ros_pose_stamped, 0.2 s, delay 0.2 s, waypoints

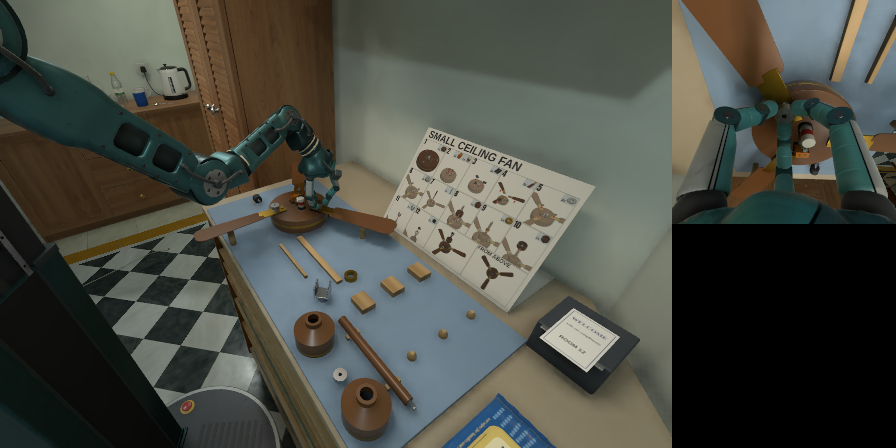R 425 402 92, 0 1 -100, -100 -6 0, 19, tips 0 -17 152, 16 9 152, -15 9 152. Base. Camera 441 -378 566, 3 81 -58, 100 -6 -2
pose: {position: {x: 0.4247, y: 0.4022, z: 0.0920}, orientation: {x: -0.728, y: 0.686, z: 0.003, w: 0.001}}
gripper: {position: 0.0186}
thumb: {thumb_x: 0.0000, thumb_y: -0.0173, thumb_z: 0.1521}
index: {index_x: 0.0157, index_y: 0.0091, index_z: 0.1515}
middle: {middle_x: -0.0151, middle_y: 0.0087, middle_z: 0.1519}
base: {forward: 0.0000, left: 0.0000, turn_left: 0.000}

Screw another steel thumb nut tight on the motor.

pose: {position: {x: 0.4247, y: 0.4020, z: 0.0914}, orientation: {x: -0.386, y: 0.923, z: 0.000, w: -0.002}}
gripper: {position: 0.0036}
thumb: {thumb_x: 0.0000, thumb_y: 0.0000, thumb_z: 0.1429}
index: {index_x: -0.0041, index_y: -0.0028, index_z: 0.1395}
middle: {middle_x: 0.0051, middle_y: -0.0034, middle_z: 0.1387}
